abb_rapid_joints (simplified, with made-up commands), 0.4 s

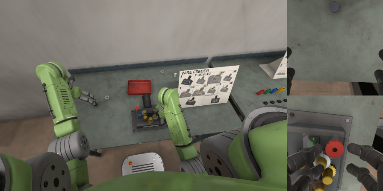R joints -9 -45 64 92 122 145 -56, 346 -157 124, 0 0 -100, -99 -12 0, 36, tips 18 -26 146, 18 26 146, -18 26 147, -18 -26 147. L joints 16 -22 94 41 120 148 -166, 467 311 221, 0 0 -100, 0 -100 0, 126, tips 18 74 147, 18 -74 147, -18 -74 147, -18 74 147. Torso joints 829. Base. Head -8 58. Camera 100 -9 811, 52 -7 -85, -14 -99 0
T_ROB_R: MoveAbsJ [-8.6,-44.6,63.6,92.4,121.8,145.5,-56.2], v10, fine, tool0;
T_ROB_R: g_MoveTo 35.9;
T_ROB_R: Set_thumb [18.4,-25.5,146.3];
T_ROB_R: Set_index [18.4,26.3,146.2];
T_ROB_R: Set_middle [-18.4,25.9,146.7];
T_ROB_R: Set_ring [-18.4,-25.8,146.6];
T_ROB_L: MoveAbsJ [16.4,-22.5,93.7,41.3,120.2,147.6,-166.2], v10, fine, tool0;
T_ROB_L: g_MoveTo 126.1;
T_ROB_L: Set_thumb [18.4,74.0,146.6];
T_ROB_L: Set_index [18.4,-74.1,146.5];
T_ROB_L: Set_middle [-18.4,-74.1,146.5];
T_ROB_L: Set_ring [-18.4,74.1,146.5];
Set_torso [828.9];
Set_base [0.0,0.0,0.0];
Set_head [-8.1,58.0];

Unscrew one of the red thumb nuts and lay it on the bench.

T_ROB_R: MoveAbsJ [-8.0,-38.0,56.6,95.5,117.0,151.2,-25.1], v80, fine, tool0;
T_ROB_R: g_MoveTo 36.1;
T_ROB_R: Set_thumb [18.4,-26.1,146.2];
T_ROB_R: Set_index [18.4,26.2,146.2];
T_ROB_R: Set_middle [-18.4,26.0,146.6];
T_ROB_R: Set_ring [-18.4,-25.7,146.5];
Set_base [0.1,0.0,0.0];
Set_head [-8.2,57.8];
